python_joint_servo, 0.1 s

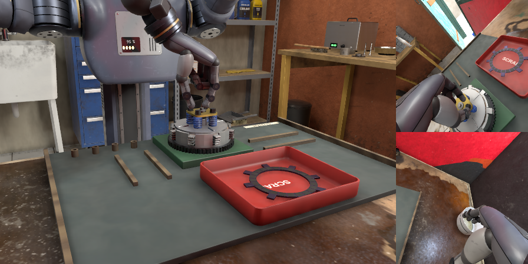R joints 109 69 -70 117 -102 107 -117, 461 -346 297, 0 0 -100, 92 -39 0, 96, tips 15 -12 123, 21 106 124, 4 106 125, -13 107 122, -28 104 102. L joints 121 -1 -119 92 110 -99 161, 467 27 119, 0 0 -100, -15 -99 0, 5, tips 15 -32 124, 16 -62 125, 6 -43 74, -10 -41 66, -21 -39 59. Torso joints 519. Camera 1061 -232 268, -87 38 -31, 40 92 2
right.servo_j([1.911, 1.212, -1.224, 2.037, -1.781, 1.863, -2.048])
right.gripper.move(0.096)
right.move_thumb(0.015, -0.012, 0.123)
right.move_index(0.021, 0.106, 0.124)
right.move_middle(0.004, 0.106, 0.125)
right.move_ring(-0.013, 0.107, 0.122)
right.move_little(-0.028, 0.104, 0.102)
left.servo_j([2.107, -0.023, -2.068, 1.608, 1.927, -1.724, 2.806])
left.gripper.move(0.005)
left.move_thumb(0.015, -0.032, 0.124)
left.move_index(0.016, -0.062, 0.125)
left.move_middle(0.006, -0.043, 0.074)
left.move_ring(-0.010, -0.041, 0.066)
left.move_little(-0.021, -0.039, 0.059)
torso.move(0.519)

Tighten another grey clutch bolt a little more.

right.servo_j([1.909, 1.214, -1.225, 2.040, -1.782, 1.861, -2.047])
left.servo_j([2.074, -0.032, -2.076, 1.592, 1.928, -1.725, 2.850])
left.gripper.move(0.006)
left.move_index(0.016, -0.061, 0.125)
left.move_ring(-0.010, -0.040, 0.066)
left.move_little(-0.021, -0.039, 0.060)
